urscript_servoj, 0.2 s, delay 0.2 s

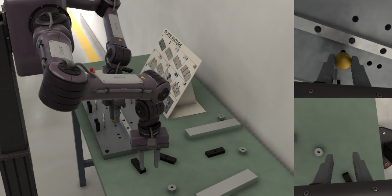R joints 95 97 -118 121 -71 -12 -148, 297 -412 167, 0 0 -100, -99 17 0, 34. L joints 73 16 -116 105 -65 -24 12, 300 27 65, 0 0 -100, 24 -97 0, 28. Torso joints 916. Base. Camera -20 -1312 963, 28 82 -50, 95 -33 0
servoj([1.6625, 1.6985, -2.0526, 2.1145, -1.2386, -0.2104, -2.5903]) # right
rq_move(177) # right
servoj([1.2782, 0.2716, -2.0194, 1.8404, -1.1265, -0.4114, 0.2146]) # left
rq_move(189) # left
set_torso([0.916])
set_base([0.000, 0.000, 0.0000])

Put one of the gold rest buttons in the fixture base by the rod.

servoj([1.6625, 1.6989, -2.0526, 2.1141, -1.2383, -0.2104, -2.5913]) # right
servoj([1.2584, 0.2674, -2.0335, 1.8039, -1.0974, -0.4196, 0.1821]) # left
rq_move(255) # left
set_base([0.000, 0.000, 0.0001])
